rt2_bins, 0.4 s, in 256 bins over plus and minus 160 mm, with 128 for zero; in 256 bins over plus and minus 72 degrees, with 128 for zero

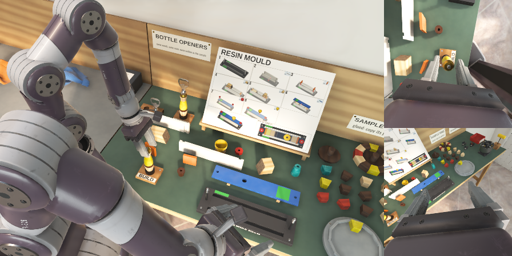R 381 -233 339, 81 18 -55, 24 -97 4, 94. L 285 209 150, 22 -25 -94, -74 -67 1, 41. Base. Camera 144 -449 961, 28 62 -73, 92 -39 2

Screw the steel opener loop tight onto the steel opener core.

0 128 128 128 128 128 128 0 134 160 147 131 130 125 139 128 128 128
